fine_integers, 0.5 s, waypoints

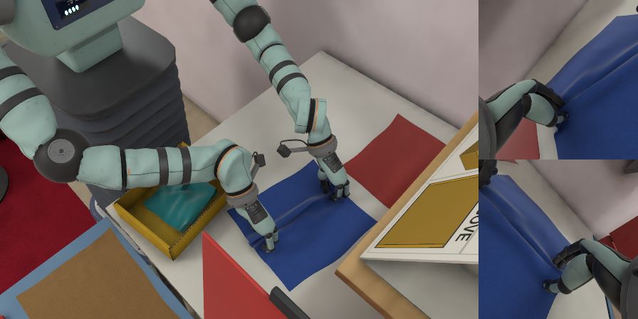R 574 -34 13, 2 -1 -100, 98 -22 2, 32, tips 12 14 104, 18 58 106, 3 58 105. L 619 154 12, 3 -1 -100, -100 9 -3, 8, tips 13 -31 104, 17 -52 105, 3 -51 105. Base. Camera 773 -317 780, -40 43 -81, 74 67 -1
57449,-3387,1291,24342,19552,183,3217,1226,1360,10436,1776,5827,10559,319,5847,10548,61930,15365,1224,-21042,23126,-407,751,1287,-3140,10371,1745,-5196,10494,336,-5105,10461,0,0,0

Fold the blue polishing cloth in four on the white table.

57488,-3430,1039,24313,19524,206,1401,1226,2133,10442,1777,4701,10572,319,4686,10555,61945,15381,1033,-21046,23129,-392,982,1287,-2998,10386,1746,-5140,10539,337,-5084,10472,21,1,1
